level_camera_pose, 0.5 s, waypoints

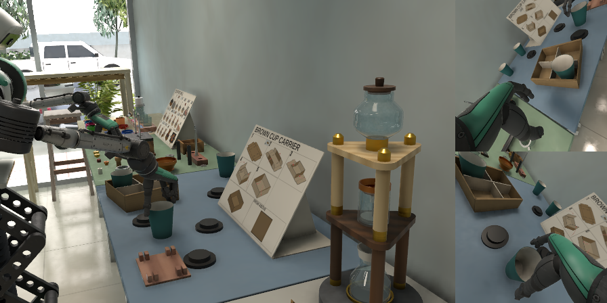R -214 464 1195, -1 100 0, 49 0 87, 96, tips 15 -10 124, 24 104 125, 6 104 125, -10 40 66, -22 39 59. L -483 406 1692, -1 100 -1, -98 -1 22, 62, tips 15 -8 125, 24 -85 125, 7 -85 125, -10 -40 66, -22 -39 59. Base. Camera 557, -1 25 97, 100 4 0
R447616549499600500549500587096t500500500i500500500m500500500r500500500l500500500 L379601673499600499402499522062t500500500i500500500m500500500r500500500l500500500 B500500500

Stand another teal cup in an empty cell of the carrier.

R446619549499600500549501587088t500507501i500495500m500494500l501500499 L379601673499600499402500522062i500499500
